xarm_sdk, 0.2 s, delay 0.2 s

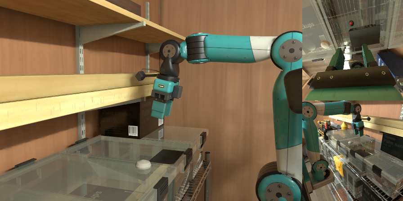R 569 -124 284, 21 -1 -98, -2 -100 1, 50. Camera 295 678 413, 35 -93 -11, -93 -36 0
arm.set_servo_cartesian([569.1, -124.1, 284.4, 179.5, -12.0, -0.9])
arm.set_gripper_position(450)

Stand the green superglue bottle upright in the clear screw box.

finish()
